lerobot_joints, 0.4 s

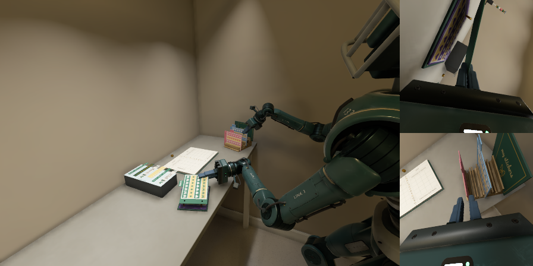R joints 48 33 -34 93 -149 82 36, 634 -255 144, 66 -2 -75, -9 -99 -6, 14. L joints 32 3 -44 72 -62 -98 11, 573 214 67, 54 83 -9, -17 22 96, 2. Torso joints 362. Base. Camera 67 713 510, 67 -67 -31, -72 -70 -5
{"right_j1.pos": 48.5, "right_j2.pos": 33.1, "right_j3.pos": -33.5, "right_j4.pos": 93.3, "right_j5.pos": -149.4, "right_j6.pos": 81.9, "right_j7.pos": 36.2, "right_grip.pos": 12, "left_j1.pos": 32.0, "left_j2.pos": 2.7, "left_j3.pos": -44.0, "left_j4.pos": 72.4, "left_j5.pos": -61.6, "left_j6.pos": -97.8, "left_j7.pos": 11.1, "left_grip.pos": 2, "t1.pos": 361.6, "forward.pos": 0.0, "left.pos": 0.0, "turn_left.pos": 0.0}

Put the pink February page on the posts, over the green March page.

{"right_j1.pos": 48.6, "right_j2.pos": 31.0, "right_j3.pos": -34.8, "right_j4.pos": 86.7, "right_j5.pos": -150.6, "right_j6.pos": 76.6, "right_j7.pos": 34.5, "right_grip.pos": 12, "left_j1.pos": 31.8, "left_j2.pos": 3.8, "left_j3.pos": -45.8, "left_j4.pos": 71.7, "left_j5.pos": -60.8, "left_j6.pos": -97.1, "left_j7.pos": 12.8, "left_grip.pos": 0, "t1.pos": 362.1, "forward.pos": 0.0, "left.pos": 0.0, "turn_left.pos": 0.0}
